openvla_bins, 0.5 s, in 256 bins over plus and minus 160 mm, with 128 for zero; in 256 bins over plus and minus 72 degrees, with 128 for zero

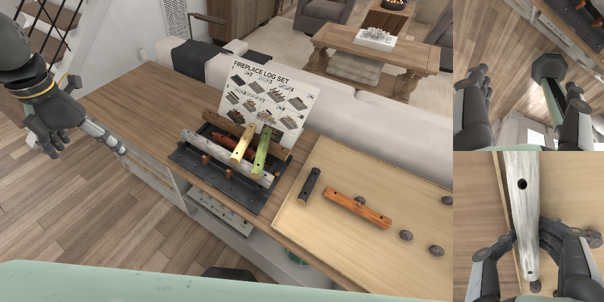R 777 386 583, 0 60 80, -83 -44 33, 34, tips 0 -28 146, 23 24 148, 0 24 148, -23 24 148. L -315 -8 446, 0 61 79, 100 7 -5, 126, tips 0 76 145, 23 -74 147, 0 -74 147, -23 -74 147. Base. Camera 732, 0 -61 -80

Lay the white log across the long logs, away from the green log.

128 128 128 128 128 128 35 128 150 118 128 114 124 128 115 124 128 114 124 128 128 128 128 128 128 255 128 128 128 128 128 128 128 128 128 128 128 128 128 128 128
